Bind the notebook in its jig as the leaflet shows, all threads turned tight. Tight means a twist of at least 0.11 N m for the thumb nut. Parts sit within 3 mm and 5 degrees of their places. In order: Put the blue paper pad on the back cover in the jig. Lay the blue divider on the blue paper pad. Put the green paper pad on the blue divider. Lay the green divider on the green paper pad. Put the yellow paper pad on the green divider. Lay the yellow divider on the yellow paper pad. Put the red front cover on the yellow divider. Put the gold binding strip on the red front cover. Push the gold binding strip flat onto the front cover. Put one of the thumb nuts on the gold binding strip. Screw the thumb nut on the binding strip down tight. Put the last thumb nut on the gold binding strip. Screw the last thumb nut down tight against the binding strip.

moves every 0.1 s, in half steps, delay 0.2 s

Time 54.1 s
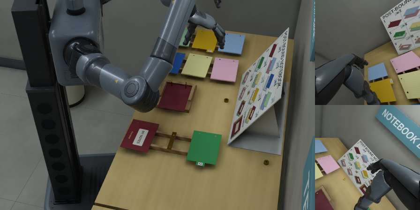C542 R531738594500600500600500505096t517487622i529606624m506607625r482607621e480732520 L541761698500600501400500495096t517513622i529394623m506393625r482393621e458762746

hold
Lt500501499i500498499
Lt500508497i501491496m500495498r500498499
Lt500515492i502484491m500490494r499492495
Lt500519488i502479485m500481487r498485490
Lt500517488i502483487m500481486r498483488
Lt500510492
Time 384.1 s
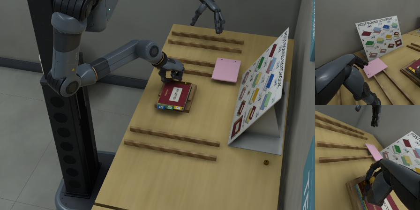C542 R506809628500600500594500533006t516529608i525558608m506545564r486543557e413756567 L544781685475588460410495544096t517512622i529395624m506393625r482393621e454715749

Rt501497500i500503500
Rt501494501i501507500m500500502r500499502
Rt502493499i501508500m500499505r500499505
Rm500498507r500499505
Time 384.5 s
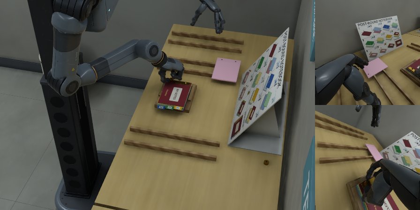C542 R506809629500600500594500533010t516526608i525561608m506545564r486543557e413756567 L544781685475588459410495544096t517512622i529395624m506393625r482393621e454715749

R500500498t500500499i500503501m500499507r500499505
Rt500503501i500501501m500500506r500499505
Rr500499504
Rt500502500r500499503
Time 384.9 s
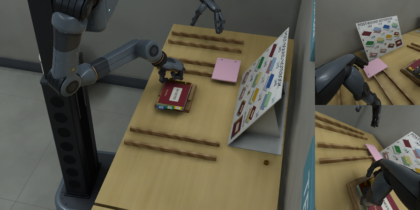C542 R506809629500600500594500533018t517521607i526568609m506543571r487541563e413756567 L544781685475588459410495544096t517512622i529395624m506393625r482393621e454715749

Rm500500501
hold
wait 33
R500500500500472500500t500498500i500502500
R500500500500442500500
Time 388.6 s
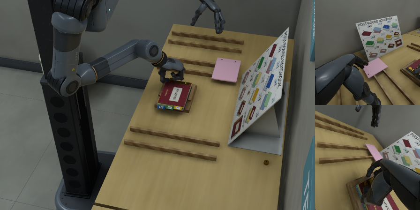C542 R506809629500600500594500533016t517524607i526568609m506544574r487540566e413756567 L544781685475588459410495544096t517512622i529395624m506393625r482393621e454715749

R502502496500418502500 L502500498
R502502496498402502500
R502500496500398500500
R502500498500396502500
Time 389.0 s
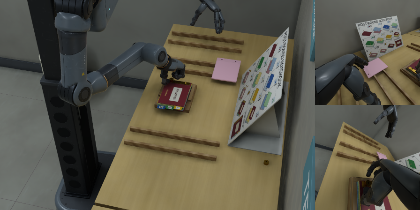C542 R506810629500600500568500573018t517522607i526570609m506544574r487540566e424755553 L544781685476588459410495544096t517512622i529395624m506393625r482393621e454715749

R500498498500396502500
R500498498500396502500
R500498498498396502500e621448522
R498496500498396504500
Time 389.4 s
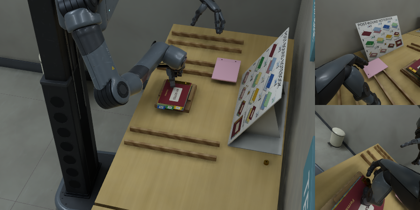C542 R506810629501600500486500599018t517522607i526570609m506544574r487540566e464739535 L544781685475588460410495544096t517512622i529395624m506393625r482393621e454715749

R494496500500394504500
R496496500500394502500
R496498500498396502500
R496498498498398502500
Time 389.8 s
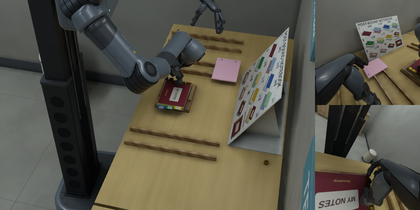C542 R505810629501600501420500560018t517522607i526570609m506544574r487540566e483732547 L544781685475588460410495544096t517512622i529395624m506393625r482393621e454715749

R498496498498412502500
R498498498498432502500
R498498498498462500500
hold
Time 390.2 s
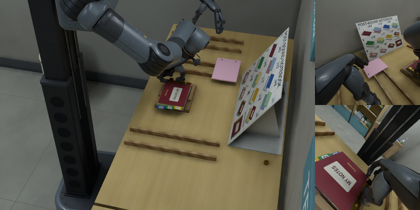C542 R504809629500600501400500498018t517522607i526570609m506544574r487540566e491728562 L544781685475588459410495544096t517512622i529395624m506393625r482393621e454715749

R500500498500498500500
hold
hold
hold
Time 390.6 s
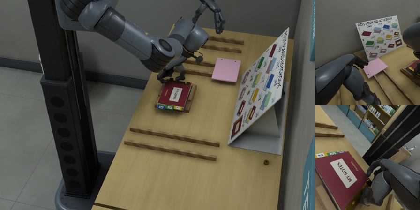C542 R504809629500600500400500493018t517522607i526570609m506544574r487540566e492728563 L544781685475588460410495544096t517512622i529395624m506393625r482393621e454715749

hold
hold
hold
hold
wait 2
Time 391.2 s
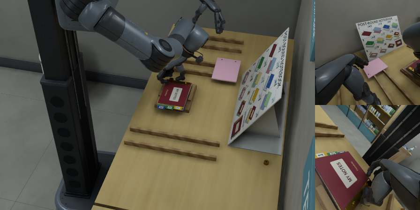C542 R504809629500600500400500493018t517522607i526570609m506544574r487540566e492728563 L544781685475588459410495544096t517512622i529395624m506393625r482393621e454715749

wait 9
R496500510500504500500t500503500i500496499
R495500516500506500500t500509500i499491499
R496500512t500511500i499489500
R500500504500500500500t500499500i500499500
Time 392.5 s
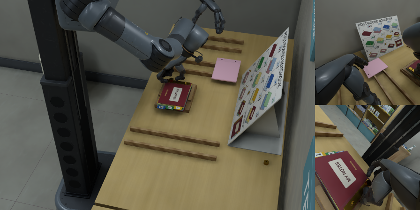C542 R503809630500600500400500495016t517524607i526568609m506544574r487540566e492728563 L544781685475588460410495544096t517512622i529395624m506393625r482393621e454715749

R500500500500498500500t500500499i500500499m500500499r500500499
R498500500500496500500t500502498i500499498m500500497r500500497
Rt501505498i500495498
R500500500500502500500t500499501i500499501m500500502r500500501
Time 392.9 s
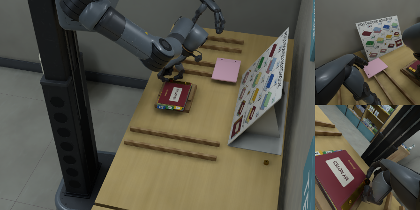C542 R503809631500600500400500494008t517529607i525563608m506544573r487540565e492728565 L544781685475588459410495544096t517512622i529395624m506393625r482393621e454715749

R500500500500526500500t500499501i500502502m500500503
R502500498500552500500t500502500i500499500m500500501
R502500496502578500500t501505498i500496498m500500497r500500498e472514437
R504500496502596498500t501508497i500494497r500500497
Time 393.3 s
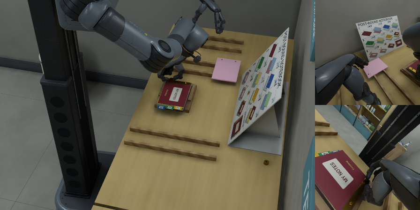C542 R503809632500600500400500507007t517529607i525562609m506544575r487540566e491729563 L544781685475588459410495544096t517512622i529395624m506393625r482393621e454715749

R502502494502602498500i500495498m500500497
R502502494502602500500i500495498m500500497r500500497
R502502494502602500500i500494498m500500497r500500497
R502504494502604498500t502506498m500500497
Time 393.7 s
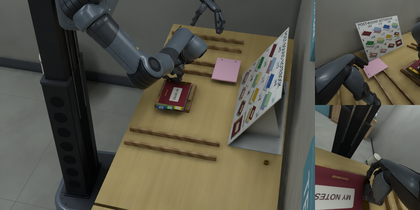C542 R505809631500600500436500577003t516532606i525560608m506544570r487540563e479734544 L544781685475588459410495544096t517512622i529395624m506393625r482393621e454715749

R502504494502604498500m500500497r500500497
R500504494502602500500m500500497e377554482
R498504494502602500500
R498504496500604498500i499493497m500500497r500501498
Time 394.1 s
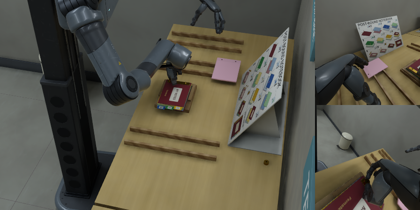C542 R506809630500600500510500599003t517532606i525560608m506544567r487540559e457742535 L544781685475588459410495544096t517512622i529395624m506393625r482393621e454715749

R498502496500604498500
R498502496500600498500t501505499i500495498
R498502496500586498500t500502499i500498499m500500501r500500501
R500500498498566498500t500499500i500501500m500500502r500499501
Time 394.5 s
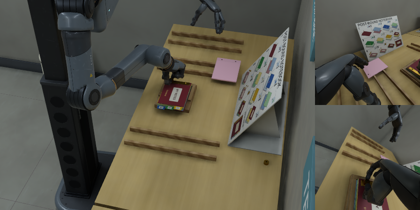C542 R506809628500600501577500563003t517532607i525560608m506544564r487541557e425755550 L544781685475588459410495544096t517512622i529395624m506393625r482393621e454715749

R500502500498538500500i500502500
R500502500500512500500t500498500i500503500
R500500500500478500500t500497500i500503500
R502500500498448498500t501494502i501505500m500500501r500500502
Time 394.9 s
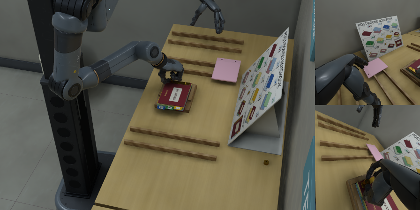C542 R505809627500600501593500536006t516531607i525561608m506544566r487540558e415756562 L544781685475588459410495544096t517512622i529395624m506393625r482393621e454715749

R502502502498422500500t501496500m500500505r500500505
R502502502498406500500t501498500m500500506r500500506
R502500502500398502500m500500506r500500505
R500500502500396502500m500500504r500500503
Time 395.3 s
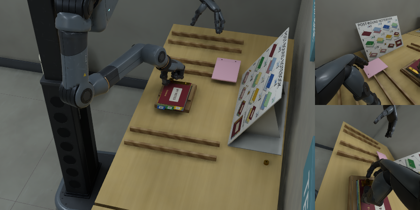C542 R505810628501600499561500579013t517526607i526566608m506544570r487540563e433752544 L544781685476588459410495544096t517512622i529395624m506393625r482393621e454715749

R500498502500396502500m500500503r500500502e651428461
R500498502500396502500t500502501i500498501r500500502
R498498504500396502500t500504501i500496501
R496496504498396502500t500504500i500495500e600462551
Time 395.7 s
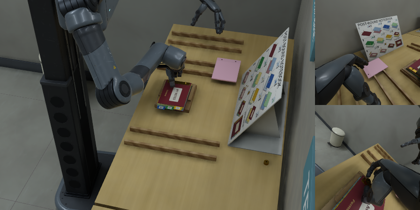C542 R505810629501600500497500600013t517526607i526566608m506544574r487540566e458742534 L544781685475588460410495544096t517512622i529395624m506393625r482393621e454715749

R496496504498396502500t500504500i500495500
R494498504498396504500i500495500
R496498504498394504500i500499500
R496498504498398502500t500499499i500499499
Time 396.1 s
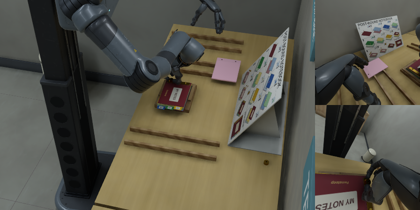C542 R504810630501600500421501561005t517530608i525561609m506544574r487540567e484731547 L544781685475588460410495544096t517512622i529395624m506393625r482393621e454715749

R496498504498412502500t501502498i500497498m500500498r500500498
R496498502498432502500t501505497i500493496m500500497r500500497
R498498500500460500500m500500497
R500498500500488500500t500506498i500494497m500500497r500500497
